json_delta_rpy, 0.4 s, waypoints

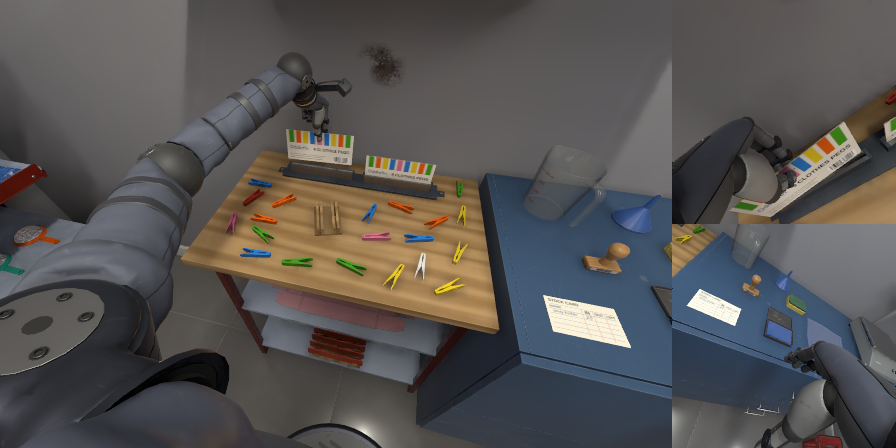R 350 -450 209, 0 0 -100, 100 0 0, 96, tips 15 -12 123, 21 106 124, 4 106 125, -13 107 122, -28 104 102. L 704 437 141, 0 0 -100, -96 -28 0, 0, tips 16 -39 124, 23 -52 125, 6 -50 125, -10 -43 56, -22 -42 51. Base. Head 31 47. Camera 119 40 547, 58 34 -74, 51 -86 0

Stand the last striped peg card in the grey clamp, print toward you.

{"right": {"position": {"x": 0.2, "y": 0.2, "z": 0.0}, "thumb": {"thumb_x": -0.1, "thumb_y": 0.1, "thumb_z": 0.0}, "ring": {"ring_x": 0.0, "ring_y": -0.1, "ring_z": 0.0}}, "left": {"position": {"x": 0.4, "y": 0.0, "z": -4.6}, "rotation": {"roll": 1.0, "pitch": -1.4, "yaw": -1.6}, "thumb": {"thumb_x": 0.6, "thumb_y": -8.9, "thumb_z": -3.0}, "index": {"index_x": -1.3, "index_y": 4.0, "index_z": -1.6}, "middle": {"middle_x": 0.0, "middle_y": 4.7, "middle_z": -2.1}, "ring": {"ring_x": 0.4, "ring_y": 1.2, "ring_z": 0.9}, "little": {"little_x": 0.4, "little_y": 0.0, "little_z": -0.1}}}
